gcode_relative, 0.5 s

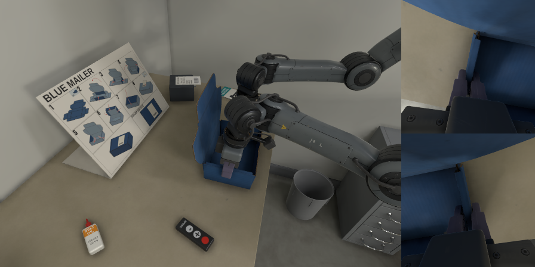R 568 -60 51, 4 -2 -100, 5 -100 2, 16. L 560 158 54, 7 4 -100, 5 -100 -4, 9. Base. Camera 499 599 582, 24 -71 -66, -94 -33 2

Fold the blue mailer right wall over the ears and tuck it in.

T1 G91 G1 X0.0 Y-0.9 Z16.9 A1.4 B0.2 C0.1 S25.8
T2 G91 G1 X-0.1 Y1.6 Z8.6 A-2.0 B0.0 C-0.1 S26.4
M100 (base) 0.3 0.0 0.0
